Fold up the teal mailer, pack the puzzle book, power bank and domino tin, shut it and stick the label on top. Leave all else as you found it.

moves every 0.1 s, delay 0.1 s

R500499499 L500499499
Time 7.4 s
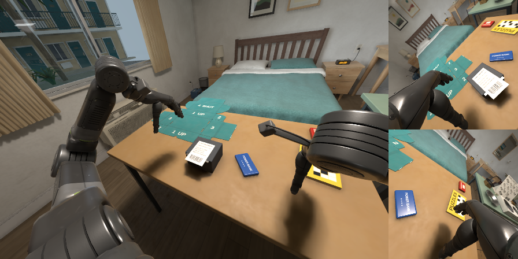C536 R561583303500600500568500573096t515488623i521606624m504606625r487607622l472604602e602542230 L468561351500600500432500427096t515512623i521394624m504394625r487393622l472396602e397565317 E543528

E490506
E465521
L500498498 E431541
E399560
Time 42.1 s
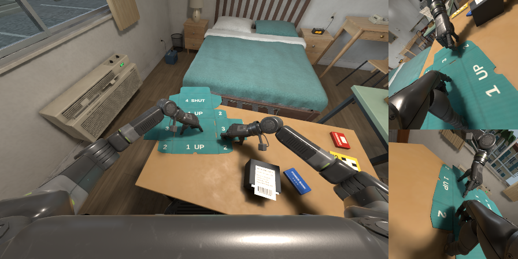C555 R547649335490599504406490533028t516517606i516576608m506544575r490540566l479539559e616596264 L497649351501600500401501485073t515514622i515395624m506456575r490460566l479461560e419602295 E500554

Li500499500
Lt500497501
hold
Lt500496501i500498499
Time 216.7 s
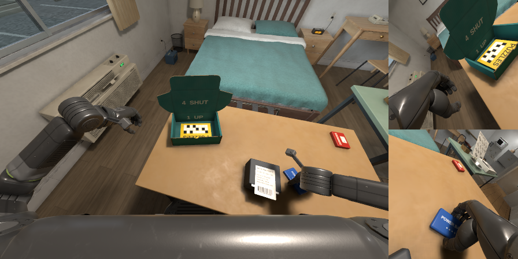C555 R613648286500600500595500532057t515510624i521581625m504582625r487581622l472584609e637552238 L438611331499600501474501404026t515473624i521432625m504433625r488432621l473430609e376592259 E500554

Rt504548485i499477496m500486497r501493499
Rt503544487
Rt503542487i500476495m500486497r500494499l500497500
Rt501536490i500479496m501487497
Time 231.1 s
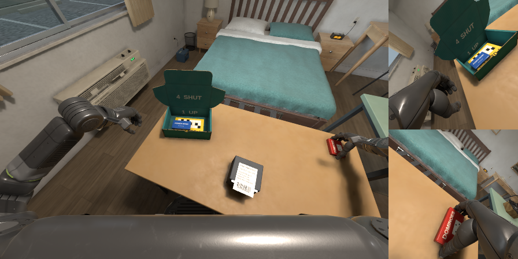C555 R681648325500600501536499593095t515491624i521600625m504601625r488600621l472599605e635561247 L438611331499600501474501404026t515473624i521432625m504433625r488432621l473430609e376592259 E500554

Rt501541503i499481504m500493502r500497501
Rt502550500i499472504m500489501r500492501
Rt502548499
Rt502549499i499469504m500487500l499501500
Rr501491501
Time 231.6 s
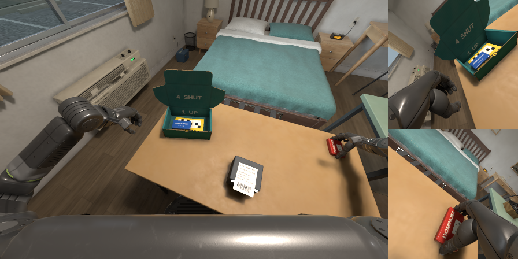C555 R681648325500600501536499593092t515495625i521603625m504601626r487601621l473596606e635561247 L438611331499600501474501404026t515473624i521432625m504433625r488432621l473430609e376592259 E500554

hold
hold
R499493501
R495485501
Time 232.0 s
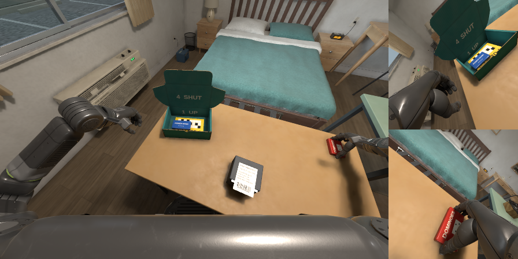C555 R681648325500600500536500593092t515495625i520603625m504601626r488601621l472597606e635561247 L438611331499600501474501404026t515473624i521432625m504433625r488432621l473430609e376592259 E500554

R477477501
R454473502t500548498
R440476504500499500500
R436482508500498500500
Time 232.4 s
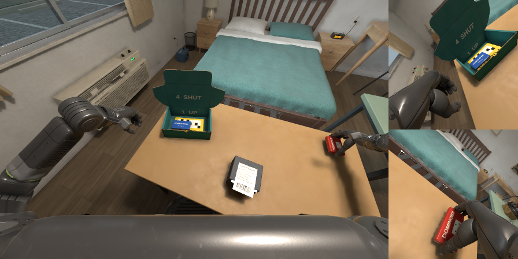C555 R671641325500600500536500593092t516495625i520603625m504601626r488600621l472597606e636553241 L437611331499600501474501404026t515473624i521432625m504433625r488432621l473430609e376591259 E500554

R434489512500497500500
R435493514500496501500
R435495515500495501500
R434495515500495500500
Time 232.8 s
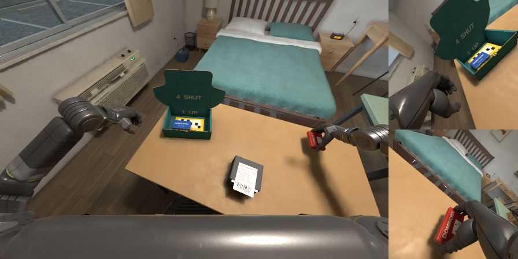C555 R645636330500600500531500595091t516495625i520603625m504601626r488600621l472597606e637549238 L438611331499600501474501404026t515473624i521432625m504433625r488432621l473430609e376592259 E500554

R434495514499495500500
R435495513500495500500t499548498i500469503r500490502
R434495513500495501500
R434495514500495501500e494519528
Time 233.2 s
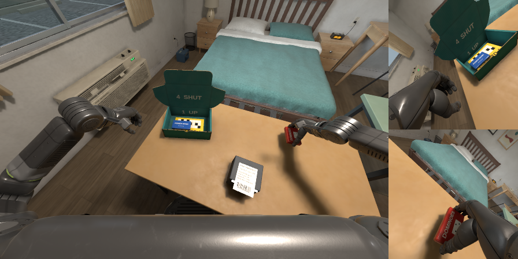C555 R618634336500600500524500597091t516495625i520602625m504601626r487600621l472597606e636555243 L438611331499600501474501404026t515473624i521432625m504433625r488432621l473430609e376592259 E500554

R435493514500495500500r501491501e491522532
R435491514500495500500e488523535
R435490513499496500500e485524538
R436488514500496500500e481522541
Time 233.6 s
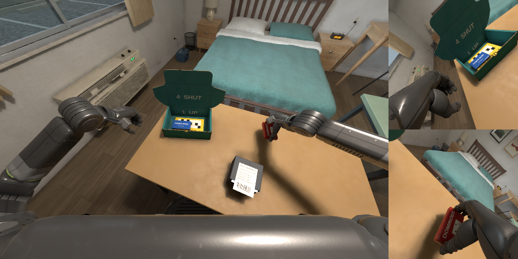C555 R590631341500600500518500598091t515495625i521601625m504601626r488600622l472597606e633564256 L438611331499600501474501404026t515473624i521432625m504433625r488432621l473430609e376592259 E500554

R436487514500495500500
R436486513500495500500
R436487513500495500500
R437489512500496500500
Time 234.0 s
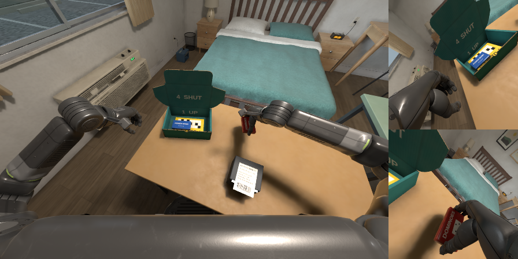C555 R563626347500600500511500599091t515495625i521601625m504601626r488601622l472597606e623573274 L438611331499600501474501404026t515473624i521432625m504433625r488432621l473430609e377592259 E500554

R435493511e457514544
R434496510t499547499e452512542
R434498509e448511538
R435500508e446510533
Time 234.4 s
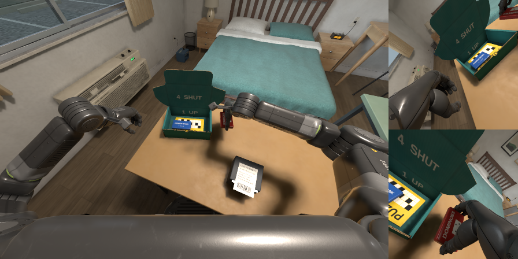C555 R536623353500600500508500600091t515495625i521601625m504601626r488601622l472597606e605580293 L438611331499600501474501404026t515473624i521432625m504433625r488432621l473430609e377592258 E500554

R435500508e443508529
R438501507e443506524
R459499504
R484499500
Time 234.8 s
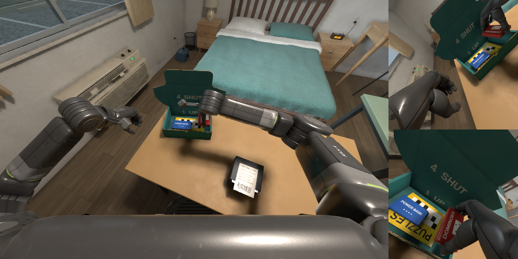C555 R509624356500600499508501600091t514494625i521601626m504600626r488600622l472597606e582583305 L438611331500600501474501404026t515473624i521432625m504433625r488432621l473430609e377592258 E500554

hold
hold
Rt502548499i499472503
hold
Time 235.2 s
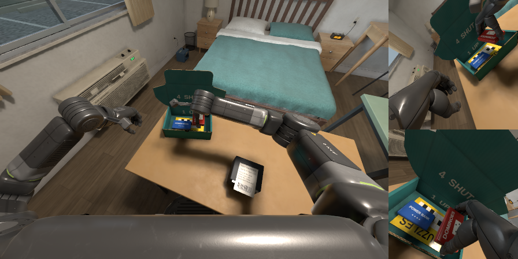C555 R505624357500600500508500600091t514494625i521600626m504600626r488600622l472597606e578583306 L438611331500600501474501404026t515473624i521432625m504433625r488432621l473430609e377592259 E500554

R500501501
R500506504
R501515506
R502526505
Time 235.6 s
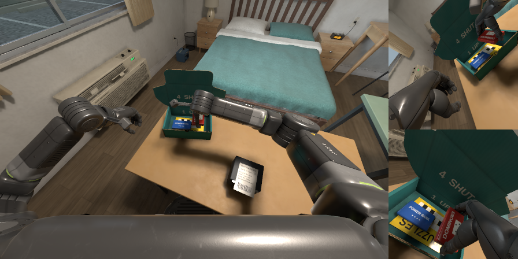C555 R505625358500600500508500600091t514494625i521601626m504600626r488600622l472597606e578584306 L438611331500600501474501404026t515473624i521432625m504433625r488432621l473430609e377592258 E500554

R501532502
R501533500
R501528499e498510495
R501520498e499506497
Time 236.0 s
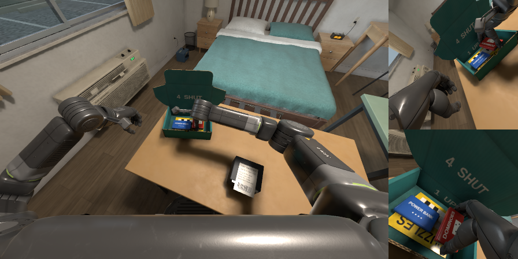C555 R505638359500600499508501600091t514494625i521601626m504600626r488600622l472597606e577589304 L438611331500600501474501404026t515473624i521432625m504433625r488432621l473430609e377592258 E500554

R501511499t501526503i500484503m500493500r500495501
Rt500502500i500498500m500499500r500499500
Rt500499500i500501500m500501500r500501500l500501500
Rt499500500i500502500m500502500r500502500l500502499
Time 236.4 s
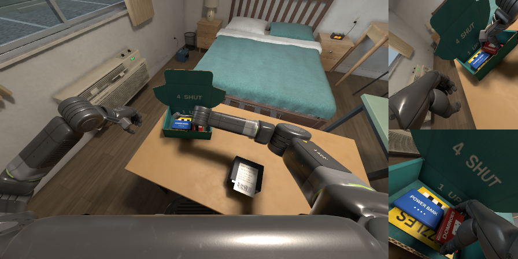C555 R505644359500600500508500600093t515493624i521601625m504600626r487600622l472597606e576591303 L438611331500600501474501404026t515473624i521432625m504433625r488432621l473430609e377592259 E500554

Rt499500500i500502500m500503500r500503500l500502499
Rt500501500
Rm500501500
hold
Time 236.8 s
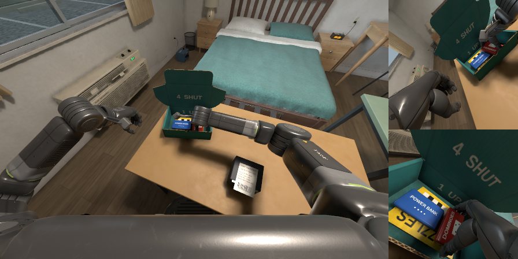C555 R505644359500600500508500600096t514491624i521604625m504603626r487603622l472599605e577591303 L438611331500600501474501404026t515473624i521432625m504433625r488432621l473430609e377591259 E500554

hold
Ri500499500
Rt500501500
hold
hold
Rt500501500
Rt500500501
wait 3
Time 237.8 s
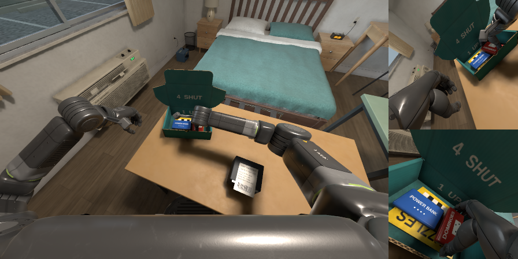C555 R505644359500600500508500600096t514491624i521604625m504603626r487603622l472599605e577591303 L438611331500600501474501404026t515473624i521432625m504433625r488432621l473430609e377592258 E500554

R500491499 L503486520499498494500t500502500i500498500m500498500r500497500l500497500
R500482499 L505473540498495487500
R501471499 L505467550497494484500t500502500r500498500
R502464498t500499500r500501500l500504498 L505468550497494485500
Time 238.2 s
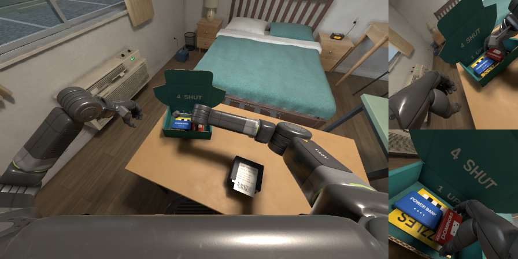C555 R505640359500600500508500600096t514492624i521604625m504603626r487603622l472599605e577590304 L439605340509600500477502403028t515475624i521431625m504431625r488430621l473428609e380593266 E500554

R501459497m500501500e502482508 L506468550497494484500
R503458494500500501500t501503501i500495501m500498500r500497500l500497501e506481507 L505470549498494484500
R517458482501500507500t501510501i500489501m500492500r500491500l500491504e527487497 L504477551498494485500
R535458471501500512500t501512501i500486501m500489500r500488500l500492504 L505486552498494486500
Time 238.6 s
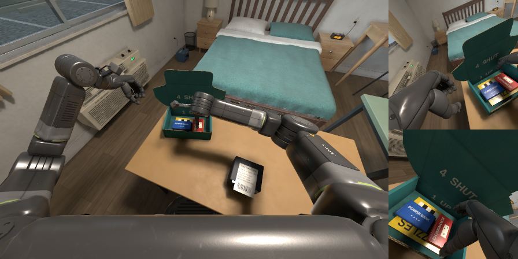C555 R505625358500600500508500600096t514491624i521602625m504603626r487604622l472601604e579584306 L442593361532595496486501401030t515476624i521431625m504431625r488430621l473428609e390591282 E500554

R549457482501500515500i500489500m500489500r500488500l500499501 L514499549499495490500
R555456500500500516500t500507499i500490500m500489500r500488500l500497501 L521509541500497494500
R557456512500500516500t500508499i500490500m500488500r500488500l500492502 L516510524
R556456517501500516500t500509500i500489500m500488500r500488500l500488502e549478466 L506504508
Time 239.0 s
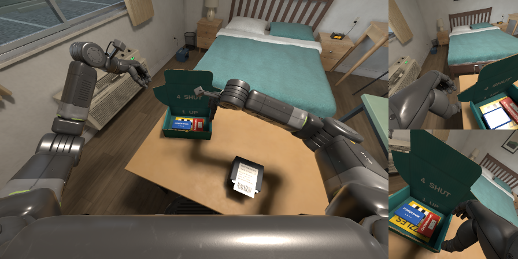C555 R522607352480598502508500600070t515504625i521587626m504590626r488589622l472594607e601579296 L447591381547588495491499400030t515476624i521431625m504431625r488430621l473428609e402588295 E500554

R549461526501500516500t500510500i500489500m500488500r500488500l500490500
R539469536501500515500t500511500i500489500m500488500r500489500
R516489547501500511500t500509500i500494500m500494500r500495500l500493499
R495505551501500506500t500509500i500496500m500495500r500496500l499496500
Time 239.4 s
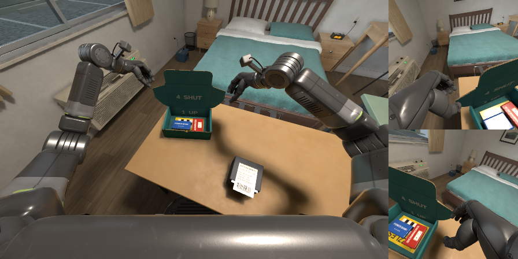C555 R541591363458591503507500600044t515515625i521573626m504575626r487574622l473579609e615572286 L449592383547588496492500400030t515476624i521431625m504431625r488430621l473428609e403589296 E500554

R487509533500500502500t500509499i500493499m500496499l500494500
R493503512t500501500i500499500m500498500l500499500
R498499499t500501500l500497500
hold
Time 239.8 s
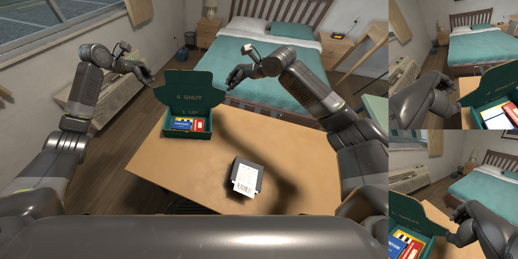C555 R540592377453588503507501600028t515525624i521567625m504569625r488570622l473574609e609574291 L449593383547588496492500400030t515476624i521431625m504431625r488430621l473428609e403589295 E500554

hold
hold
R499501500 L500500501
L500499501
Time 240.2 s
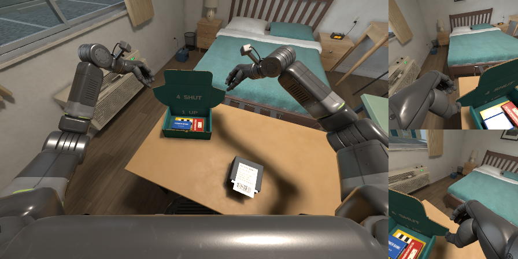C555 R540592377453588503508500600030t515524625i521569626m504570626r488570622l472572609e609574292 L449592383547588496492500400030t515476624i521431625m504431625r488430621l473428609e403589296 E500554

hold
hold
hold
hold
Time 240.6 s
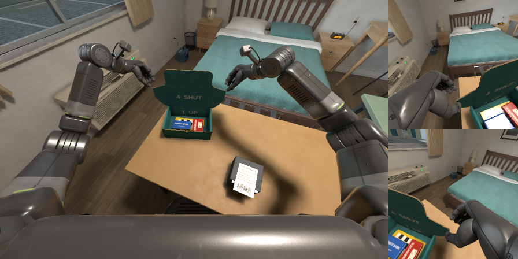C555 R540593377453588503508500600030t515524625i521569626m504570626r488570622l472572609e609574292 L449592384547588496492500400030t515476624i521431625m504431625r488430621l473428609e403588296 E500554

R490509500t500503499i500497499m500499499r500498500l500498500 L508511499t500497500i500501500r500502500l499503500
R482520500t500510498i500494499m500497499r500494500l500494500 L515521499t501489498i500505499m501503499r500506500l499506500
R481522500t500505500i500494500m500495500r500495500l500495500 L516523499t500495500i500505500m500505500r500504500l500504500
R488517500m500493500r500495500l500495500 L511517499t500497500i500506500m500507500r500505500l500505500
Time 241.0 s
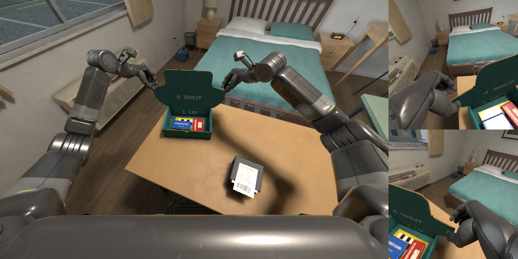C555 R535598377453588503507500600022t515530623i521565625m504568625r488566622l472569609e607576293 L453598384547588496492500400022t515470624i521433625m504432625r488433622l472431609e405591295 E500554

R492511499t500501501i500496500m500496500r500495500l500495500 L508511498t500499501i500503501m500504501r500505500l500505500
R495507499t500503500i500495500m500495500r500495500l500495500 L505507498i500504500m500505500l500505500
Rt500504500i500495500m500496500r500495500l500494500 L503502499t500497500i500505500m500505500r500505500l500505500
Rt500504500i500495500m500495500r500495500l500494500 Lt500496500i500506500m500505500r500505500l500505500
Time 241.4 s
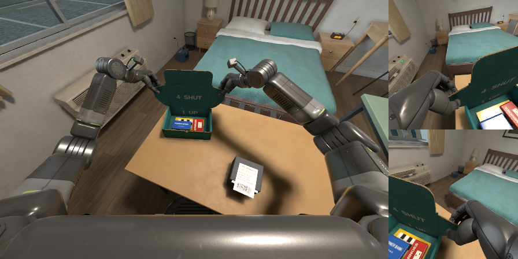C555 R532603377453588503508500600014t515532624i521560625m504562625r488560622l472563609e604579293 L456603384547588496492500400015t515468624i521438625m504439625r488439622l472437609e406594294 E500554

Rt500504500i500495500m500495500r500495500l500494500 L500499499t500496500i500505500m500505500r500505500l500505500
Rt500504500i500495500m500495500r500494500l500494500 Lt500496500i500505500m500505500r500505500l500505500
Rt500504500i500495500m500495500r500494500l500495500 Lt500496500i500506500m500505500r500505500l500505500
Rt500504500i500495500m500495500 Lt500496500i500506500m500505500r500505500l500505500
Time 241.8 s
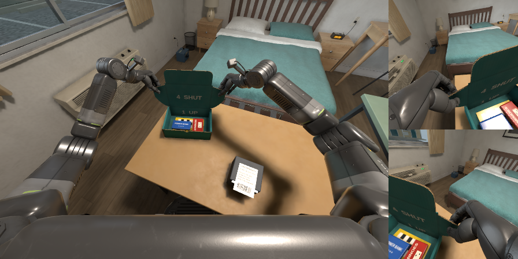C555 R532603377453588503508500600003t515537624i521555626m504556625r487554622l472555609e604580293 L456603384547588496492500400004t515464624i521445626m504445625r488445622l472443609e407594294 E500554

Rt500505500i500497500m500496500r500499499 Lt500496500m500504500
Rt501516494i500491496m500497498r500497499l500497500 Lt501489496i500507497m500503498r500506500l500505500
Rt504532484i499483491m501494495r501495498 Lt503472487i499514493m501506496
Rt506543473i498477487m501490493r501494497 Lt506459475i498522488m501510493r501506497
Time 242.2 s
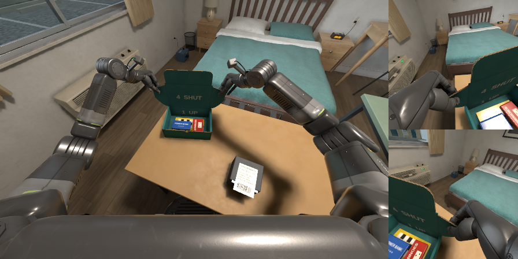C555 R532603377453588503508500600000t515538625i521551626m504552625r487552622l472552610e604579293 L456603384547588496492500400000t515462625i521449626m504448625r487449623l472449609e407594294 E500554

Rt506541474i498477486r501494497 Lt506458474i498523487m501510494r502508496
R500499498500503500500t506540475i500473486m500488495l500498500 L500498498500498500500i498525487m501511494l500501500
R499499496500514500500 L500498495500486500500t505460475r501506497
R498499493500526500500 L501498492500474500500
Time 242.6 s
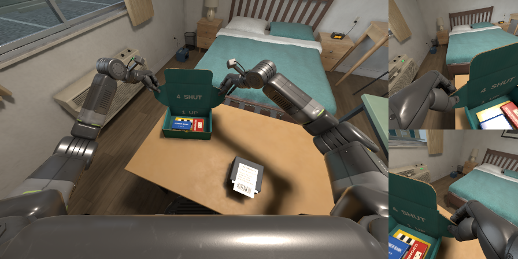C555 R532603377454588505511500599000t516541624i521553626m503552624r487551621l472550610e604580293 L456603383547588497495500400000t516460624i521448626m505449624r488450622l472451609e407594294 E500554

R497499490500532500500e487507507 L502498490500467500500
R496499490500533500500e481507511 L503498489500467500500
R495499490500534500500e475508513 L504499488500467499500
R494499489500533500500e470508514 L505499488500468499500
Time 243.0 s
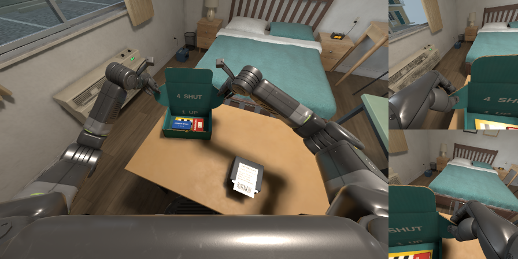C555 R531603375460588525553500585000t516540624i521552626m501551625r487551621l472549610e600582296 L457603380543588519539500408000t516460624i521448626m506448625r487450622l472451609e408600291 E500554

R493500488500529500500e469507514 L506499488500471500500
R493500489500525500500e471506513 L507499488499475500500
R490500490499516501500 L509499489499484500500
R488499491499508501500 L511498490500492500500
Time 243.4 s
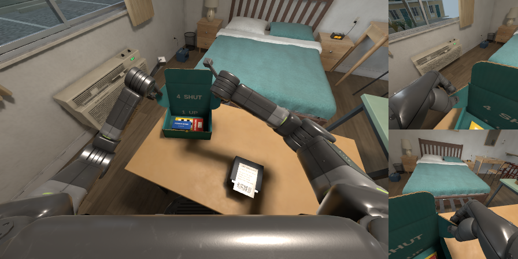C555 R528603371473588539581499558000t515540624i521552626m501551625r487551621l472549609e587585301 L459603376533588533571500430000t516460624i521448626m506448625r487449622l472451609e417604291 E500554

R486499493 L514498491
R484499495 L516498493
R484499497t504540475i498471484m503490494r500499500 L516498495t504461476i498528485
R483499498i498469483r500499500 L517498497
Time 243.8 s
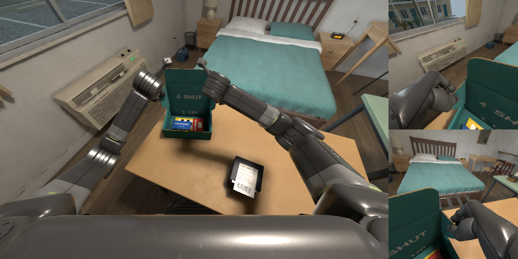C555 R524603369475588540584500554000t518542624i520555627m502549624r488546619l472549609e581586303 L462603373530588536575501434000t518459623i520445627m506449625r488455619l472451609e421605292 E500554

R486500499t501539476i498469484m503492495 L515499498
R488500499t499530484i499475489m502494497 L512499498499504499500t501463477i498530485
R492500498t498510496i500490497m501498499 L506500499499508498500
R496500498t499499500i500499500m499500500r500501500l500501500 L500500500499512498500
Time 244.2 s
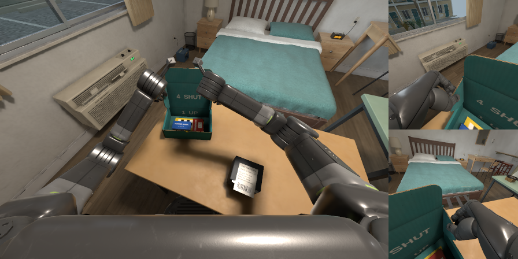C555 R521602369477589540585499552000t520543623i520558627m503549624r488545619l472549609e578586305 L464603373529589535575501434000t520458623i520443627m506449625r489456619l472451609e423605293 E500554

R501499497500494502500t498498500i500499499m499501499r500502500l500502500 L495500501500519498500
R507498496500492501500t498497500i500499499m499502499r500503500l500503500 L492499503500525498500t499464478i497533483
R513495495500487501500t498497500i500500499m499503500r500504500l500503500 L491499505499529499500
R517489494500481501500t498494500i500504499m499508501r500505500l500507500e537492487 L492499505500528499500
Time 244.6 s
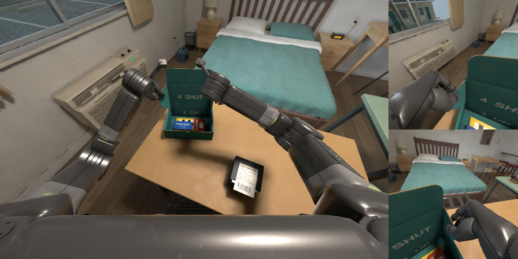C555 R523602368473588538581499558001t520540624i520561628m502551623r488548619l472551609e581587303 L461603374538589526556500417000t519458623i521445627m506449624r488455619l472451609e416604290 E500554

R520483491500474501500t497488501i501507498m499511501r499516502l499515500e546487482 L496499502500518499500t500463477i497529484m499510495r500502499
R520476488500470499500t497495501i501500498m501505501r500507501l500508500e547483480 L499498500
R517464482498474493500t498493500i501502497m501506501r500511502l499509500e533475490 L501498499
R509453478497480487500t498491500i501505499m502509501r500510501l500509500e514467505 Li497528485m498509495r501504498
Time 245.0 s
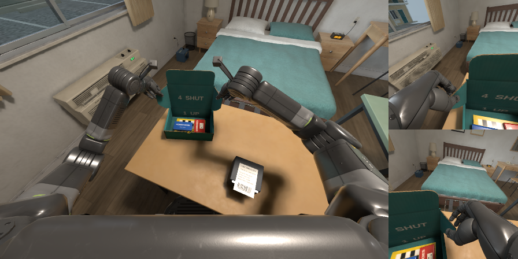C555 R530595364462589526555499584016t516531624i521565626m502560625r488559621l472563610e598582296 L460603375544588517537500407000t518459624i521447626m507450625r488455620l472451609e409602288 E500554

R488453486497483484500m502511501r500512501l500509500
R466460498497484483500t499494500i500505501l501508500
R451466508496485483500r500504500 Lt500462477m501507497
R446471514497485483500
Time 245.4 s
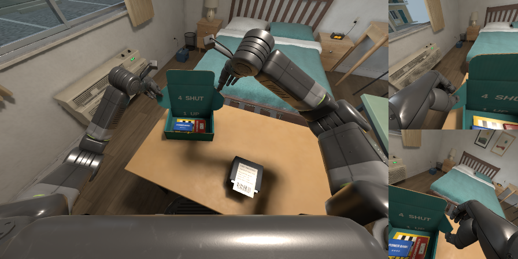C555 R523577360479597514531493595033t515523624i521571625m504571626r488571622l472573610e595569304 L460603375544588517537500407000t518459624i521447626m503450624r488455620l472451609e409602288 E500554

R449475522497484483500
R456480529498485485500
R470490539499491491500e461476510
R484501543e473487505 Lt499462477m500508496r501505497
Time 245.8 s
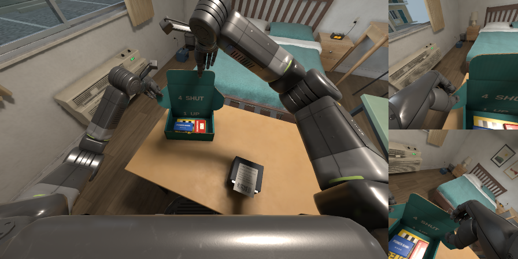C555 R504568370500600506509494599034t515523624i521571625m504571626r488571622l473574610e573554315 L460603375544588517537500407000t518459624i521447626m505450625r488455620l472451609e409602288 E500554

R495505530501500500500
hold
hold
Lt498462477m499507496r502506497
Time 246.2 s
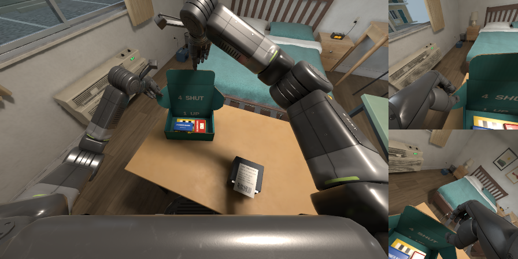C555 R502569380501600506507494600034t515523624i521571625m504571626r488571622l473574610e565550316 L460603375544588517537500407000t518459624i521447626m505450625r487455619l472451609e409602288 E500554

hold
hold
R502499499 Lm501506497
R502498499 L501498498
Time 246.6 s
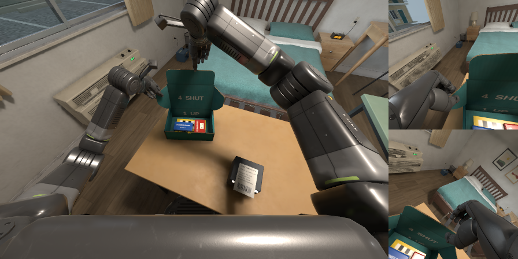C555 R502569380501600507508493599034t515523624i521571625m504571626r488571622l473574610e565551317 L460603375544588517537500407000t517459624i521447626m503450625r488455620l472451609e409602288 E500554

hold
hold
hold
R506511499500499500500t500502500m500499499r500499500l500498500
R509523499500497500500t501509499i500496500m500497499r500494500l500494500 Lt497462477i497528484r502507496
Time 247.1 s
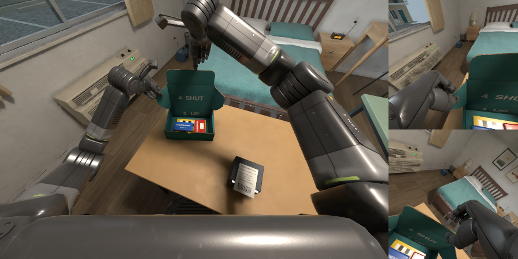C555 R502569380501600507508493599034t515523624i521571625m504571626r488571622l473574610e565551316 L460603375544588517537500407000t517459624i521447626m504450625r488455620l472451609e409602288 E500554

R508527498t500505500m500495500r500495500l500496500
R503521498t500504500i500493500m500493500r500495500l500495500
R501514498t499502500m500496500r500495500l500495500
R500508498t500502500i500495500m500495500r500495500l500494500
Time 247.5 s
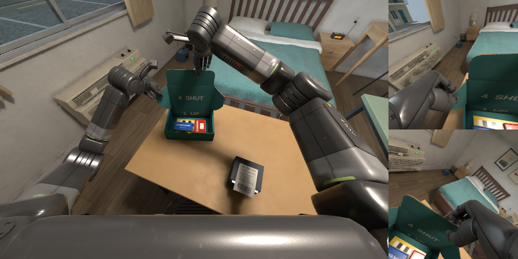C555 R504579380501600507505493600023t515528624i521567625m504566625r488566622l473569610e569557315 L460603375544588517537500407000t517459624i521447626m504450625r488455619l472451609e409602288 E500554

Rt500503500i500495500m500495500r500495500l500494500
R501500499i500495500r500495500l500494500
Rt500503500i500495500m500495500r500495500l500494500
R501499499t500503500i500495500m500495500r500495500l500494500
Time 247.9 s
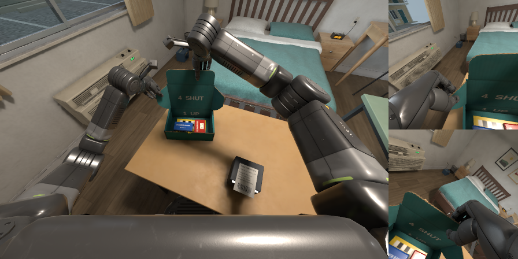C555 R504581380501600507505493600014t515531624i521561625m504560625r488560622l473562610e570559315 L460603375544588517537500407000t517459624i521447626m504450625r488455619l472451609e409602288 E500554

Rt500503500i500495500m500495500r500495500l500494500
Rt500504500i500495500m500495500r500495500l500495499
Rt500504500i500494500m500495500r500495500 Lt496463477m500505497r502508496
Rt500504500m500496500
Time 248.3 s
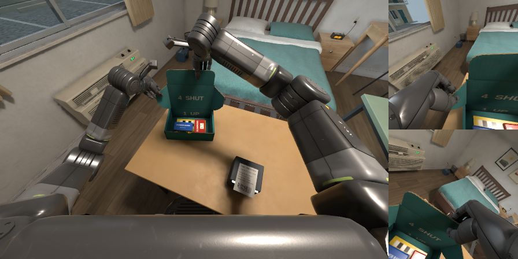C555 R504581380501600507505493600005t515535624i521555626m504554625r487554622l472555610e570559315 L460603375544588517537500407000t517459624i521447626m504450625r488455619l472451609e409602288 E500554

Rt500504501
Rt501515494i499492496m500496497r500497499l500496500 Lm501504498r501506496
Rt504531485i499483492m501492495r501495498
R501500498503500500500t506542474i498477487m501488493r501493497l501496500
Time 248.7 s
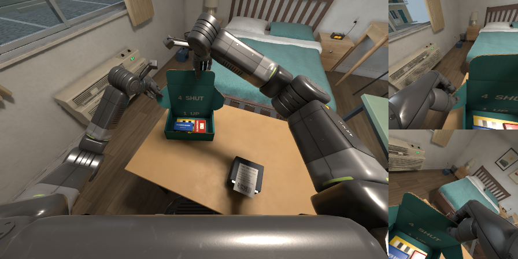C555 R504581380501600507505493600000t515537625i521551626m504552626r487552622l472553609e570559315 L460603375544588517537500407000t517460624i521447626m504450624r489455620l472451609e409602288 E500554

R501501494518501499500t506540475m501489494 Lm500505498r500505496
R502503488532501499500t507541475i501477488m501488494r501493497l502497499
R501505483534500499500l502495498
R501506483529501500500e516517492
